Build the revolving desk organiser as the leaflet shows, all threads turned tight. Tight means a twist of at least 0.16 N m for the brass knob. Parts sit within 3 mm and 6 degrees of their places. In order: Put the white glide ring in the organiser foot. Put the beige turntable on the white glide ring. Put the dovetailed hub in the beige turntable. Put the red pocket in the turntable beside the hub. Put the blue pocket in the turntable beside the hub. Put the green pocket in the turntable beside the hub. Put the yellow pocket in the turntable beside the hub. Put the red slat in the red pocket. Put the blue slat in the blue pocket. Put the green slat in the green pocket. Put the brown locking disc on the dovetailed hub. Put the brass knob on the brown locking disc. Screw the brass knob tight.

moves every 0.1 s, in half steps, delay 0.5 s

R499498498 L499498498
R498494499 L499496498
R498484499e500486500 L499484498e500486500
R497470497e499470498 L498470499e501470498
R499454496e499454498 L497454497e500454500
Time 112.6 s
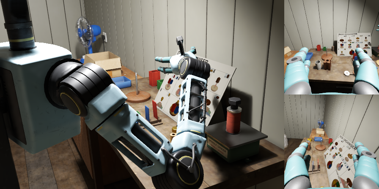C520 R531565506487507599597480514112t519434631i519566631m481566631r481434631e518604392 L411571561588507547547504412111t519566631i519434631m481434631r481566631e346609474

R499440496e502448501 L497440497e497448505
R499436498e506444505 L499436496e496446507
R499440498e503446503 L499440498e497448505
R498446499e500448500 L499446498e500450500
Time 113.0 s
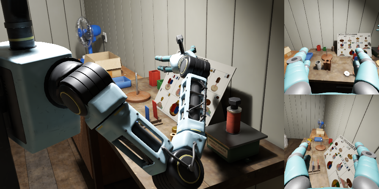C520 R531562507487507599597480514112t519434631i519566631m481566631r481434631e518601392 L411569562588507547547504412111t519566631i519434631m481434631r481566631e346607474

R498450499e498450501 L499450498e502450499
R498448499e500450500 L498448499e500450500
R499450498e500450500 L498450499e500450500
R499450496e499450498 L498450499e499450498
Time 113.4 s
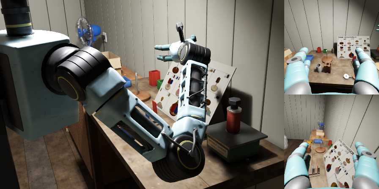C520 R531553506487507599597480514112t519434631i519566631m481566631r481434631e519594392 L411560561588507547547504412111t519566631i519434631m481434631r481566631e345600475

R499450496e499450498 L499450498e501450498
R497450497e498450499 L499450496e501450498
R498456499e498452499 L499456496e504450493
R498468499e495462497 L497468497e505460490
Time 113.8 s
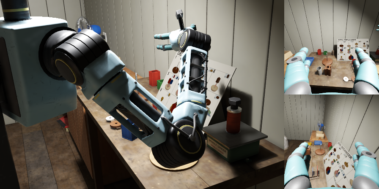C520 R531543507487507599597480514112t519434631i519566631m481566631r481434631e519583392 L411549562588507547547504412111t519566631i519434631m481434631r481566631e345589475

Le504476493
hold
L499498498
hold
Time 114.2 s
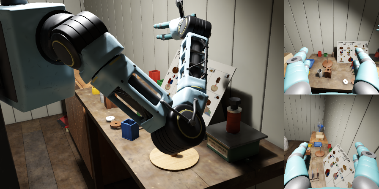C520 R531535506487507599597480514112t519434631i519566631m481566631r481434631e519576392 L411542561588507547547504412111t519566631i519434631m481434631r481566631e345582475

hold
hold
B500501499
B502505496
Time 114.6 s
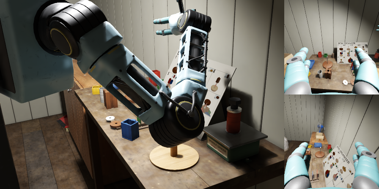C520 R531533507487507599597480514112t519434631i519566631m481566631r481434631e518571392 L411539561588507547547504412111t519566631i519434631m481434631r481566631e346577474

B505512490
B508521483
B512529477
B515535472
B517541467
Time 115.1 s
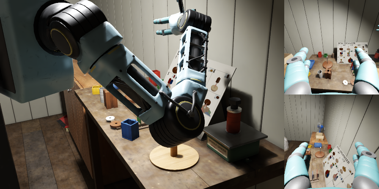C520 R531533507487507599597480514112t519434631i519566631m481566631r481434631e518571392 L411539561588507547547504412111t519566631i519434631m481434631r481566631e346577474

B520547462
B522552457
B524556454
B526559451
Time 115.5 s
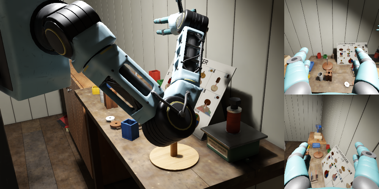C520 R531533508492507599598480509112t519434631i519566631m481566631r481434631e512571395 L414539569590507543542504409111t519566631i519434631m481434631r481566631e345577486

B528561449
R501500502 B528563448
B528564448
B527563448
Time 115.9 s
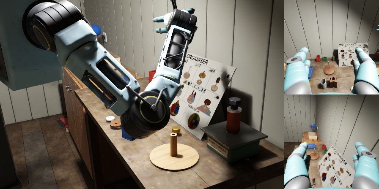C520 R531533515504507600598480498112t519434631i519566631m481566631r481434631e500571405 L422539589595507532532504405111t519566631i519434631m481434631r481566631e343577514

B527561449
B526559451
B525556454
B522552457
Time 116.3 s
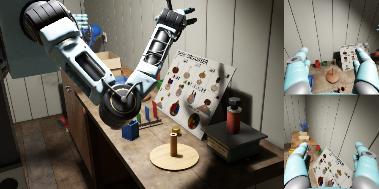C520 R533533526521507598596480481112t519434631i519566631m481566631r481434631e481571424 L438539618599507515515504401111t519566631i519434631m481434631r481566631e349577562

B520547461
B518542466
B515535472
B511528477
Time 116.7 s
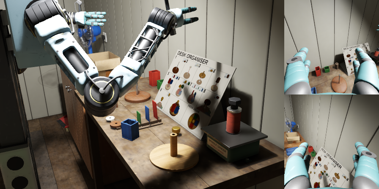C520 R535532534534507594592480468112t519434631i519566631m481566631r481434631e472571437 L454539637600507501501503400111t519566631i519434631m481434631r481566631e356577589

B508521483
B505513489
B502506495
hold
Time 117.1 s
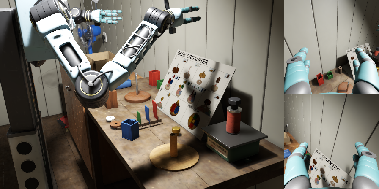C520 R539533540545507589588480457112t519434631i519566631m481566631r481434631e464571452 L471539653599507489489503401111t519566631i519434631m481434631r481566631e368577617

hold
hold
hold
hold
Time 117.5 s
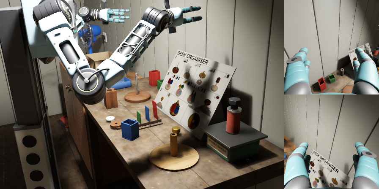C520 R541533543550507586585480452112t519434631i519566631m481566631r481434631e460571459 L479539659598507484483503401111t519566631i519434631m481434631r481566631e374577628

R484516503497498503500t500511500i500490500m500490500r500510500 L512510511501498510500t500489500i500511500m500511500r500489500
R466534504493494506500t500512500i500488500m500488500r500512500 L527522519503494522500t500488500i500512500m500512500r500488500
R444562509490490509500t500511500i500489500m500489500r500511500 L552540526504488543500t500489500i500512500m500512500r500488500
R427584514485486513500t500510499i500490499m500490499r500510499 L573558526505486559500t500489500i500511500m500511500r500489500
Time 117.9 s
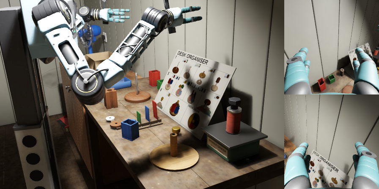C520 R540533542550507586585480452112t519434631i519566631m481566631r481434631e460571459 L479539658598507483483504401111t519566631i519434631m481434631r481566631e374577629

R417600517482484516500t500511500i500489500m500489500r500511500 L589568513504484570500t500489500i500511500m500511500r500489500
R412606518480482517500t500511500i500489500m500489500r500511500 L593570495503482572500t500489500i500511500m500511500r500489500
R409608517479482515500t500505500i500489500m500489500r500511500 L581562478503482566500t500498500i500504500m500504500r500496500
R408610515479480515500t500505500i500496500m500496500r500504500 L565550468504484555500t500490499i500516499m500516499r500484499
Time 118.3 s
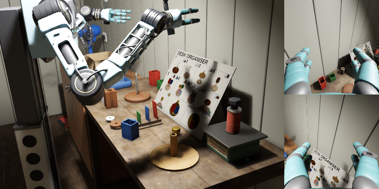C520 R538535543549509587586480453100t519443632i519559632m481559632r481441632e459572458 L481541660598513485484503401100t519558632i519441632m481441632r481559632e374575633

R406610514477480515500t500504500i500496500m500496500r500504500 L545536468504488541500t500498500i500503500m500503500r500497500
R406608514477480513500i500496500m500496500r500504500 L527524473502492527500t500488499i500517499m500517499r500483499
R407608516477480513500t500510499i500484498m500484498r500516498 L511512482500496515500t500502500i500497500m500497500r500503500
R407608518476480511500t500504500i500494500m500494500r500506500 L503506491500498506500
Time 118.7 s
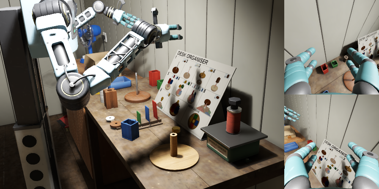C520 R523554546539523589592484464073t519456631i519545631m481545631r481455631e446573452 L498555663584554493492499400072t519544631i519455631m481455631r481545631e385556665

R407610518476480511500t500499500i500501500m500501500r500498500 L499500496
R407610518474480512500
R409608517474480512500r500495500
R409608517474478510500i500503500m500503500
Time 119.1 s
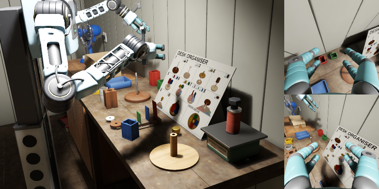C520 R509572548528536589596488475064t519460631i519541631m481541631r481459631e439572449 L505561659570571499499500400059t519539631i519463631m481463631r481537631e395544675

R409608517475478508500r500499500
R407608516475478508500
R408606515475480508500
R413602516475480506500
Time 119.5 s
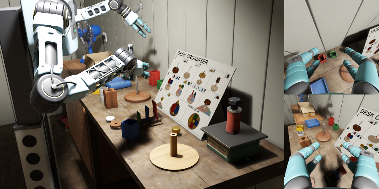C520 R490594552513552584599492489059t519462631i519537631m481537631r481462631e432572448 L506562658568573500500500400065t519541631i519460631m481460631r481540631e397541676

R423590515478482504500
R436578511482484503500
R460560506
R480546502
